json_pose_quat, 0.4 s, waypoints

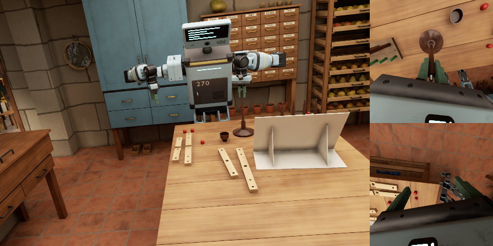R 313 -394 1027, 0 0 -100, -94 -34 0, 110. L 488 177 1054, 1 0 -100, -43 -90 0, 15. Base. Camera 2177 -84 1567, -93 -6 -36, -2 99 -11
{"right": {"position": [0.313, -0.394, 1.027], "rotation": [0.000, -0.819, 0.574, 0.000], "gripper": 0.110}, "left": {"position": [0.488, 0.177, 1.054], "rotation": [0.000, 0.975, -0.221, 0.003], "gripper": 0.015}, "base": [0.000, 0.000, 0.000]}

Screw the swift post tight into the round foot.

{"right": {"position": [0.313, -0.395, 1.027]}, "left": {"position": [0.487, 0.177, 1.054], "rotation": [0.001, 0.976, -0.219, -0.001], "gripper": 0.028}}
